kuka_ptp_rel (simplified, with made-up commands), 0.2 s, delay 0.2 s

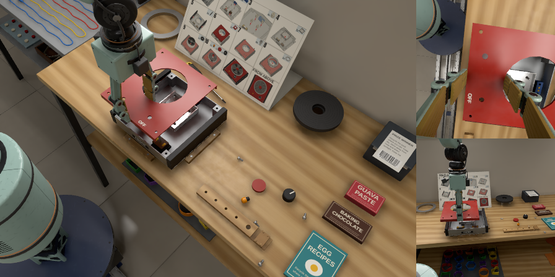R joints 79 14 136 3 31 56, 126 -464 138, 3 2 -100, 66 -75 0, 82. Torso joints 76. Base. Camera -534 -585 947, 54 -6 -84, -12 -99 0

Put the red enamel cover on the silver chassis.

PTP_REL {A1 0.22, A2 1.61, A3 0.73, A4 0.01, A5 -2.32, A6 -0.21}
GRIP(72.0)
